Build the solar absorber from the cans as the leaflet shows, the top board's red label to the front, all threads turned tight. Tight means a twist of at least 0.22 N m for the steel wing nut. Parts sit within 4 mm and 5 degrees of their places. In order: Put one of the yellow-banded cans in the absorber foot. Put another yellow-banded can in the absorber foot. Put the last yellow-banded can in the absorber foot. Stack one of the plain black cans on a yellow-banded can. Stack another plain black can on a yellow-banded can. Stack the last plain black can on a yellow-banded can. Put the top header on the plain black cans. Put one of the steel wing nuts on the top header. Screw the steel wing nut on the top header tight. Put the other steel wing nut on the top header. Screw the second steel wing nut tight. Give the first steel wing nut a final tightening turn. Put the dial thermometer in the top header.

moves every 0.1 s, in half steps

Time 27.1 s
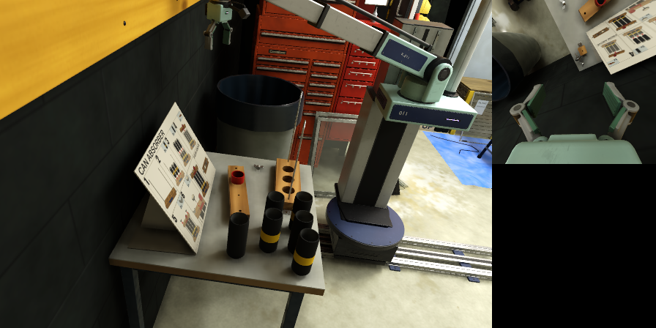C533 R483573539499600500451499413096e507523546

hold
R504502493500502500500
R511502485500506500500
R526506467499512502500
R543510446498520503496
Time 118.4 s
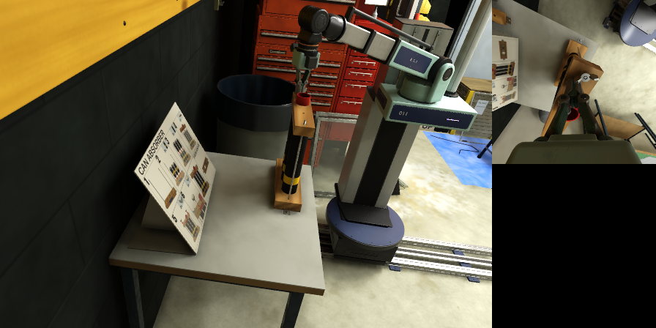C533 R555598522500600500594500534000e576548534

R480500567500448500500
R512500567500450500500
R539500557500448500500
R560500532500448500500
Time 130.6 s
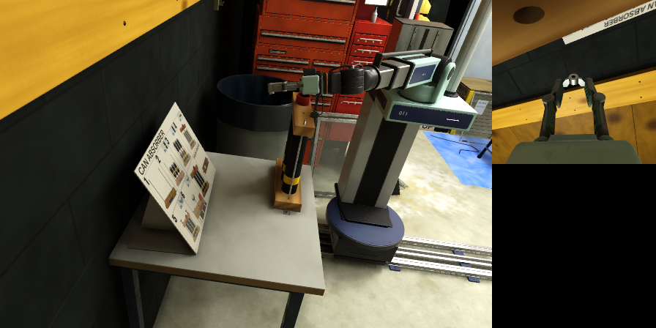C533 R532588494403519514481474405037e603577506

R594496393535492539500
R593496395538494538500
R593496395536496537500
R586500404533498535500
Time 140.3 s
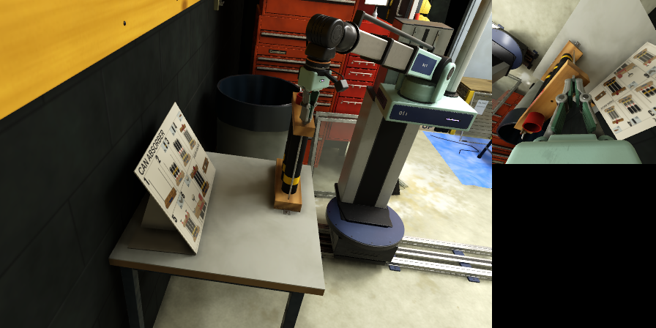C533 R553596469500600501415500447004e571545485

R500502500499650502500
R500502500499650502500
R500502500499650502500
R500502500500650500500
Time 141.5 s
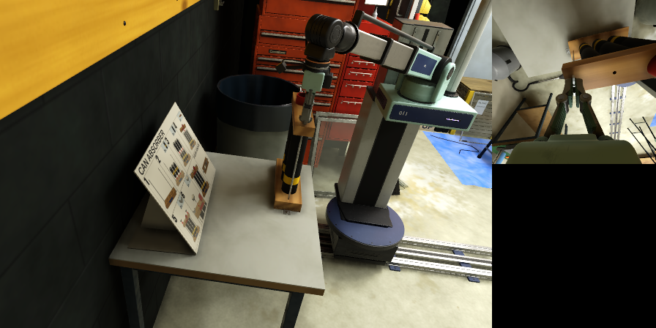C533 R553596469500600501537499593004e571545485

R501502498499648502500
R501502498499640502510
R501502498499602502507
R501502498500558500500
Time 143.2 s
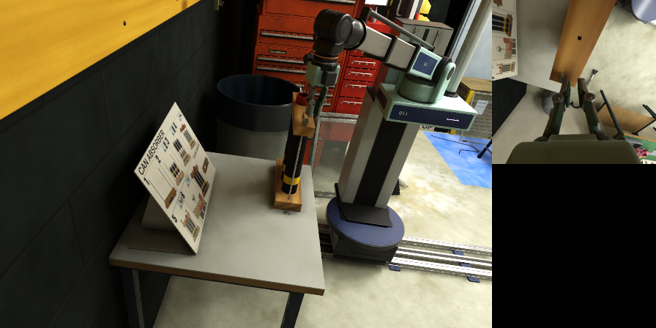C533 R558593471500600500595500532013e576543487

R510500503
R503500502
R502500501500500500487
hold
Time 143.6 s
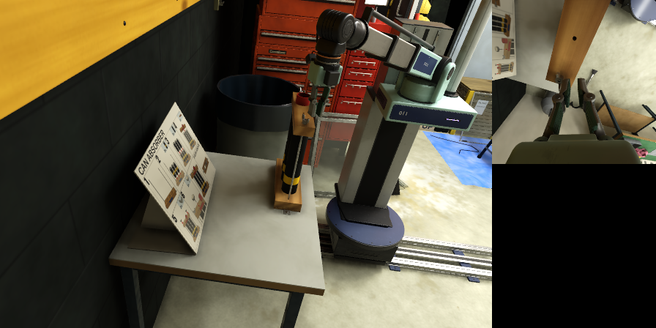C533 R559593471500600500595500532013e577543487

R500500500
hold
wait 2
R500502500
R500508500
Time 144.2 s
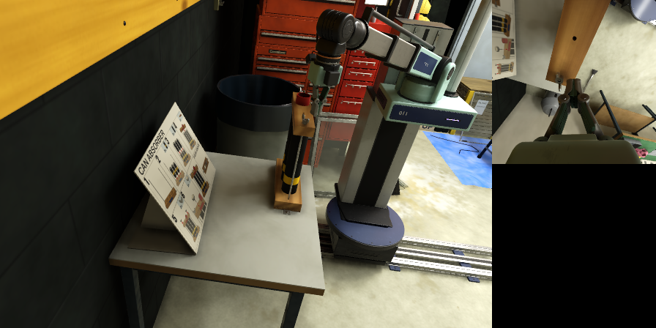C533 R559593471500600500595500532000e577543487

R500516500
R500526500
R500530500
R500526500
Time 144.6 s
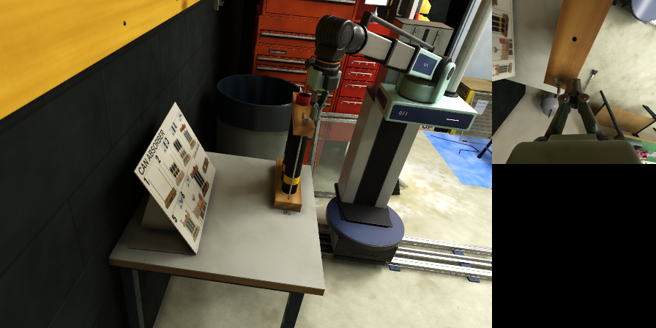C533 R559597471500600500595500532000e577546487

R500518500
hold
R500504500
hold
hold
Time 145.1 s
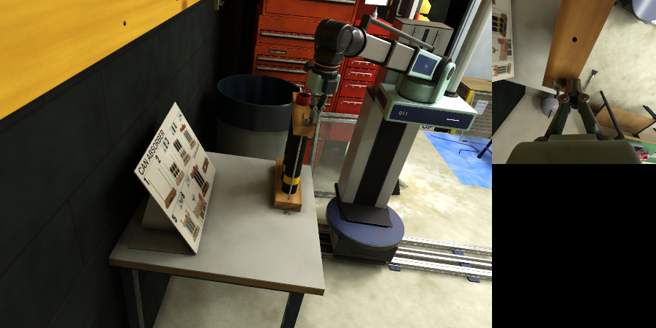C533 R559599471500600500595500532000e577548487

R499500478500484500500
R494500459500468500500
R478500446500454500500
R462500450500450500500
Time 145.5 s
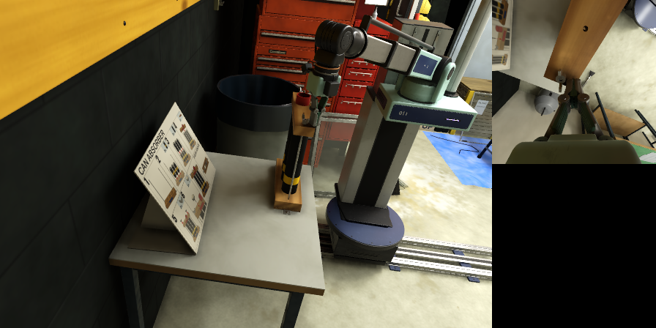C533 R559599466500600500590500544000e576548483

R448500470500448500500
R439500490500448500500
R442500517500448500500
R451500541500448500500
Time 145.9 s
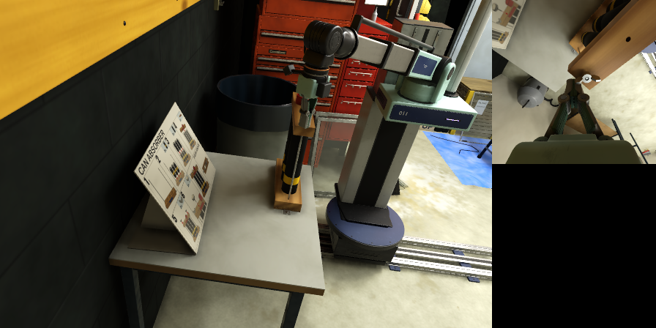C533 R551599463500600501575500566000e568547479

R470500556500448500500
R493500563500448500500
R521500559500448500500
R542500547500448500500
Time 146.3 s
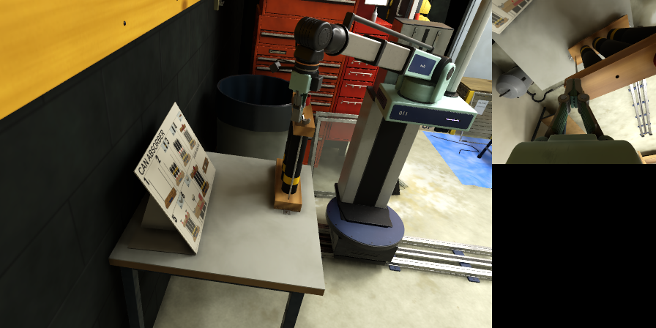C533 R547599472500600500550500587000e566547488

R558500527500448500500
R563500502500448500500
R558500476500448500500
R547500455500448500500
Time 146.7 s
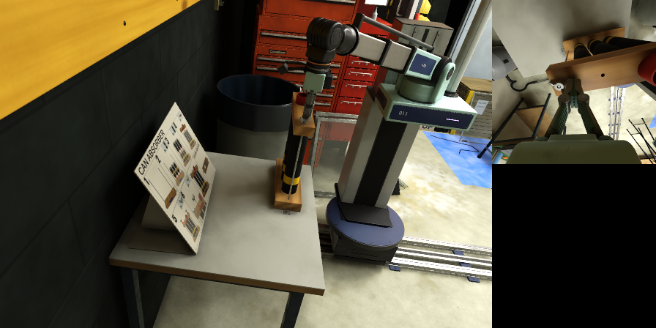C533 R555599475500600500526500596000e574548490

R522500441500450500500
R498502436500450500500
R474502441500448500500
R453500457500448500500
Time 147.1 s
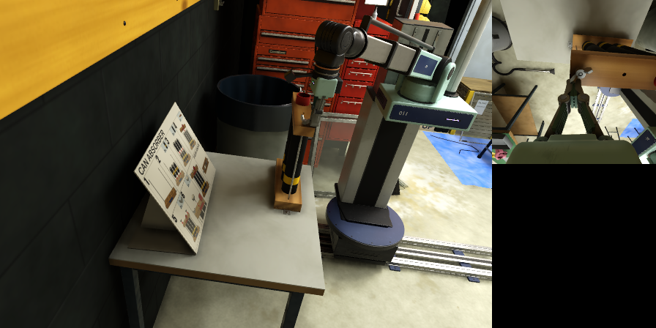C533 R558599465500600500494500600000e576548482

R441500482500448500500
R436500502500448500500
R444500530500448500500
R460500549500450500500
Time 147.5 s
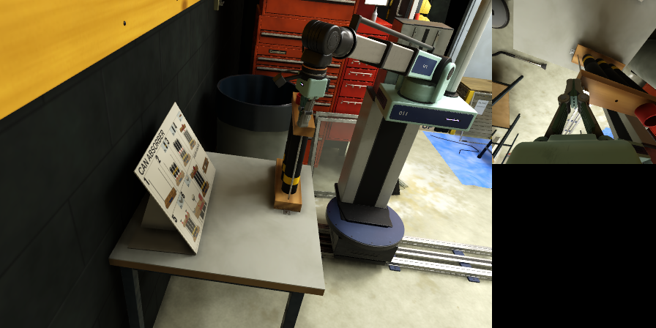C533 R549599464500600500465500594000e567547480

R484502560500450500500
R507500564500450500500
R533500554500448500500
R552500537500448500500
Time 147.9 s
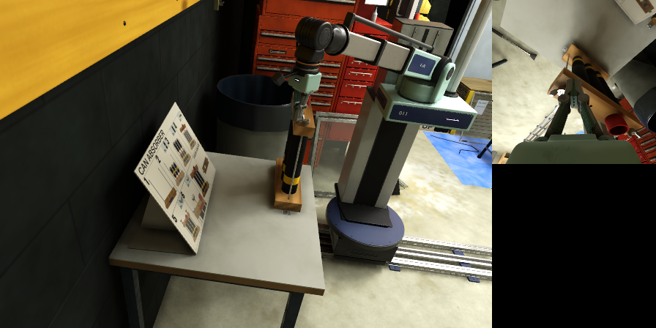C533 R548599473500600500440500580000e567547489

R561500514502448501500
R562498489502448501500
R552500463501448498500
R536500447501448498500
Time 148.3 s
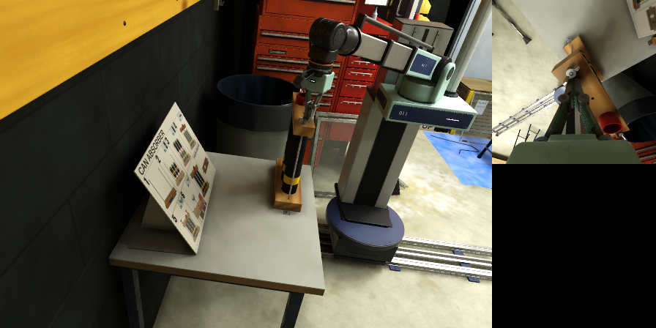C533 R557599474499600500419499559000e576548490

R510500439501448498500
R485500438500448500500
R462500450500448500500
R446500466500448500500
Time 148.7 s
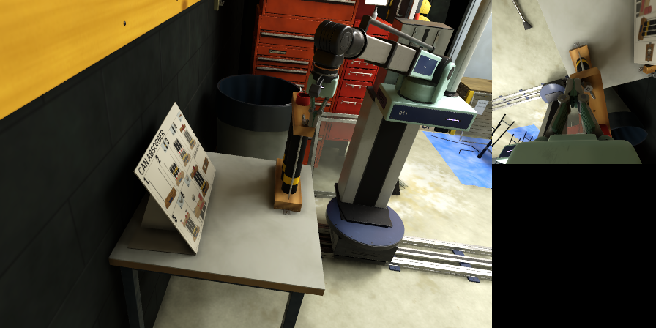C533 R557599464500600501406499533000e575547481

R439500494500448500500
R439502518500450500500
R451502541500450500500
R470500556500450500500
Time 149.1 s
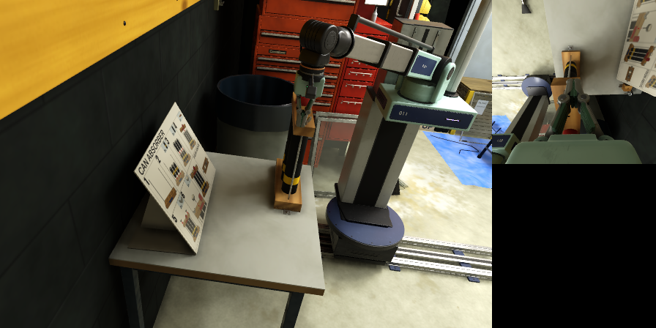C533 R548599465500600501400500504000e566547481

R499500562500448500500
R520500560500448500500
R543500546500448500500
R558500524500448500500
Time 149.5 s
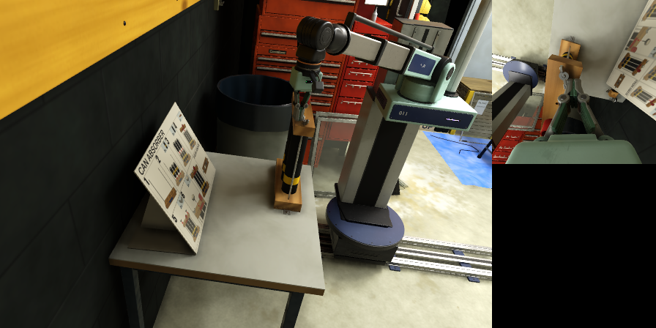C533 R549599474500600500403500475000e568547489

R562500501500448500500
R560498477500448500500
R542500455501448498500
R526500443501452498500
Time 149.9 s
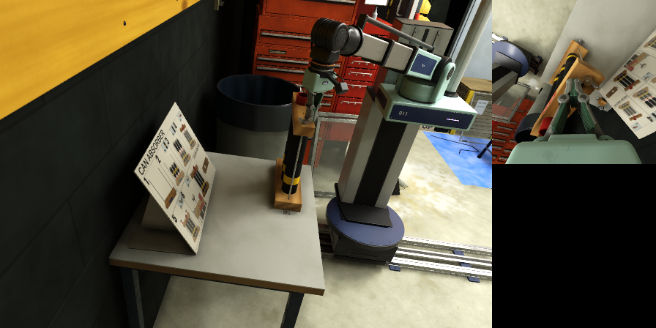C533 R558599473499600500414500448000e576548489

R513500454501464498500
R504500472500480500500
hold
hold
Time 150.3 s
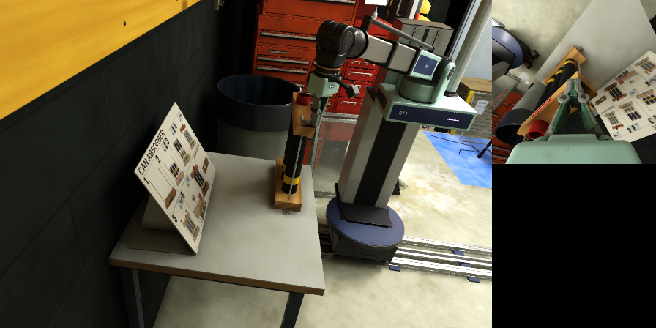C533 R560599467500600501423500436000e577548483

hold
hold
R500492500
R498482499500500500510
R496472500500500500508
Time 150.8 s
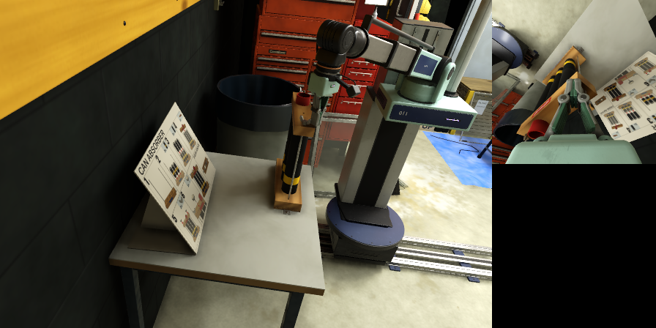C533 R560598467500600500424500435000e577547483

R489466503500500500524
R474474508
R462484513500500500524
R462496513
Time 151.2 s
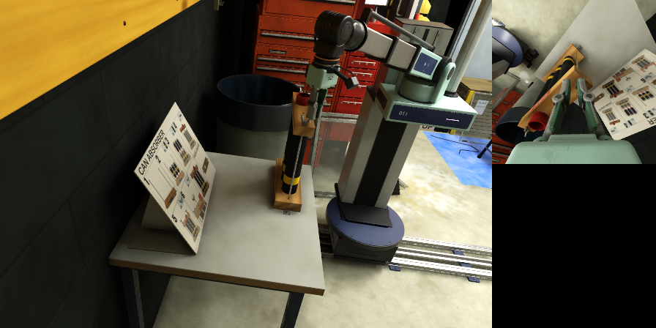C533 R556593468500600500424500435022e574543484

R471500511500498500514
hold
hold
R497504501
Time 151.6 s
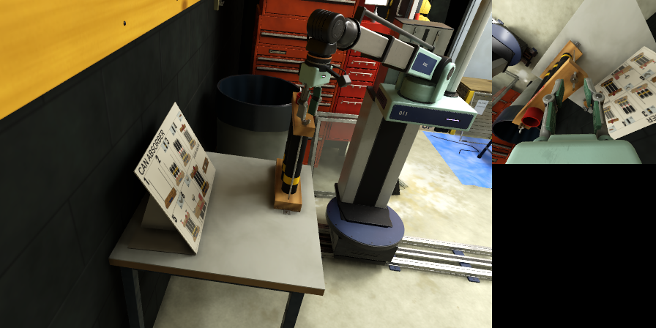C533 R553593469500600500424500435036e571543485

R498510499
R500522500
R500530500
R500528500
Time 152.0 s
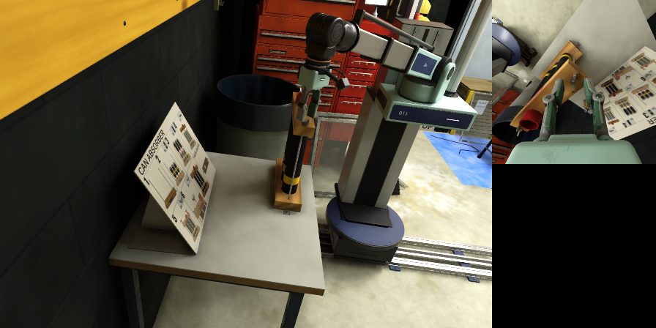C533 R553595469500600500424500435036e571545485

R500522500
R500512500
hold
hold
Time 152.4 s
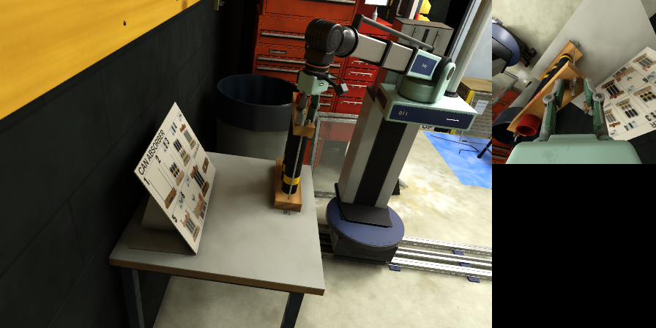C533 R553599469500600500424500435036e571548485

R500500500500500500481
hold
hold
R500502500
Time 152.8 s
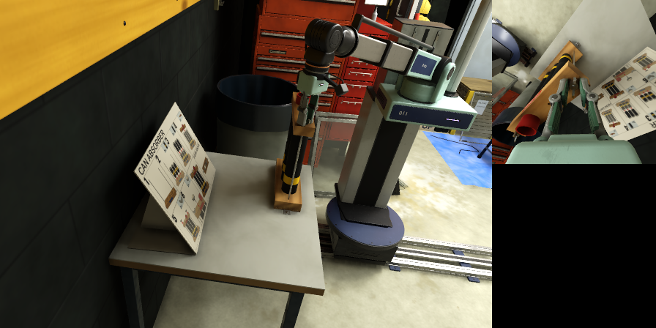C533 R553599469500600500424500435017e571548485

hold
hold
R500500500
R500500500500508500500
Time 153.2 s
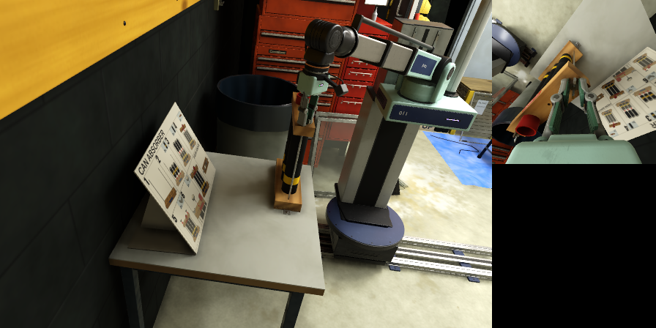C533 R553599469500600500424500435017e571548485

R500500500500544500500
R500500500500588500500
R500500500500620500500
R500500500500634500500
